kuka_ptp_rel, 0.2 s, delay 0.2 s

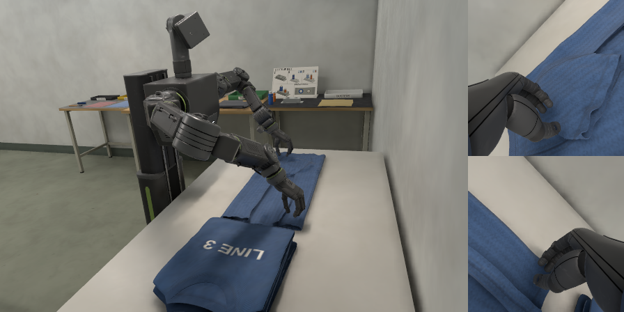R joints 91 48 -121 119 -143 60 -87, 474 -166 46, -7 0 -100, 100 1 -7, 12, tips 12 28 105, 17 52 106, 3 51 106, -10 52 102, -24 53 92. L joints 46 94 -85 140 19 -48 78, 347 318 57, 0 0 -100, -100 -1 0, 22, tips 12 -22 104, 18 -57 105, 3 -57 105, -11 -57 102, -23 -58 92. Torso joints 700. Base. Camera 646 -1082 583, -34 88 -34, 94 34 -8

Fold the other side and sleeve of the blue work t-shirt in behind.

R: PTP_REL {A1 -0.35, A2 -1.79, A3 0.64, A4 -0.72, A5 0.48, A6 0.77, A7 0.64}
R: GRIP(0.0)
R: SET_thumb({thumb_x -0.8, thumb_y -3.9, thumb_z 1.7})
R: SET_index({index_x 0.0, index_y 0.2, index_z 0.7})
R: SET_middle({middle_x 0.0, middle_y 0.0, middle_z 0.8})
L: GRIP(22.1)
